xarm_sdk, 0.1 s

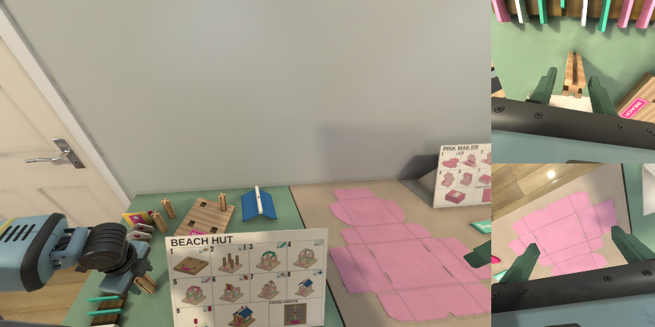R 324 -468 333, 1 -1 -100, 1 100 -1, 110. L 299 325 96, 0 0 -100, 100 -2 0, 49. Base. Head 5 38. Camera 157 8 663, 79 7 -62, 9 -100 0
right.set_servo_cartesian([323.8, -468.2, 332.8, -179.6, 0.5, 179.6])
right.set_gripper_position(850)
left.set_servo_cartesian([299.2, 325.2, 95.5, -179.9, -0.1, 89.0])
left.set_gripper_position(376)
base.move(0.0, 0.0, 0.0)
head.move(5.1, 38.0)

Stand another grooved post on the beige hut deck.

right.set_servo_cartesian([323.8, -468.2, 332.7, -179.6, 0.5, 179.6])
left.set_servo_cartesian([299.1, 325.0, 95.8, -179.9, 0.0, 89.0])
left.set_gripper_position(67)
